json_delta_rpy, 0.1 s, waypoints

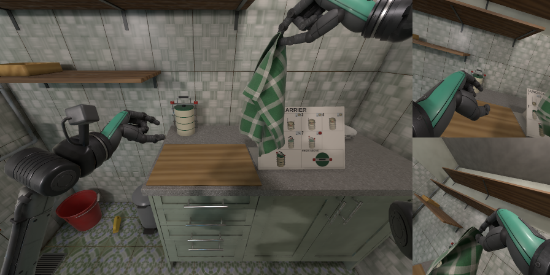R 514 -170 1432, 62 57 -54, 40 36 84, 0, tips 16 41 123, 16 55 124, 7 45 63, -10 43 56, -22 42 51. L 471 130 1225, 57 -69 -44, -81 -42 -40, 22, tips 15 -21 124, 15 -73 126, 7 -43 74, -10 -40 66, -22 -39 60. Base. Head 0 27. Camera 115 0 1405, 87 0 -50, 0 -100 0

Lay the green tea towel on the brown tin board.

{"right": {"position": {"x": 12.1, "y": 34.0, "z": 4.4}, "rotation": {"roll": 0.2, "pitch": -0.2, "yaw": 7.4}, "thumb": {"thumb_x": 1.0, "thumb_y": 12.9, "thumb_z": -5.1}, "index": {"index_x": 2.1, "index_y": -13.0, "index_z": -5.3}, "middle": {"middle_x": -0.1, "middle_y": -0.1, "middle_z": 0.2}, "ring": {"ring_x": -0.1, "ring_y": 0.2, "ring_z": -0.2}, "little": {"little_x": 0.4, "little_y": 0.0, "little_z": -0.1}}, "left": {"position": {"x": -4.9, "y": -6.8, "z": 42.2}, "rotation": {"roll": -7.9, "pitch": 5.7, "yaw": -0.1}, "grip": 0.26, "thumb": {"thumb_x": 0.0, "thumb_y": 1.7, "thumb_z": 0.0}, "index": {"index_x": 0.0, "index_y": -1.8, "index_z": -0.5}, "middle": {"middle_x": 0.0, "middle_y": 0.1, "middle_z": 0.0}, "ring": {"ring_x": -0.1, "ring_y": -0.2, "ring_z": -0.6}, "little": {"little_x": 0.2, "little_y": 0.0, "little_z": 0.1}}, "base": {"forward": 0.2, "left": -0.3, "turn_left": 0.0}, "head": {"pan": -0.7, "tilt": 1.1}}
